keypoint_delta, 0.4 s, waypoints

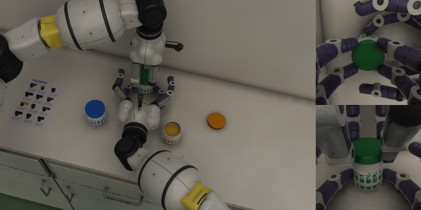R 23 1062 732, 14 21 97, 99 0 -14, 164, tips 30 -100 233, 29 90 234, -29 39 233, -29 -42 234. L 24 1012 735, 1 100 0, -15 0 -99, 33, tips 30 27 233, 29 -32 233, -29 -34 233, -29 31 233. Camera 1110, 6 86 51, 100 -6 0

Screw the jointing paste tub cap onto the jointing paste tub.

R501500501493500498502499501t500500500i500500500m500468490r500534488 L500509500493500518506500483t499479491i500531488m501533488r500469488
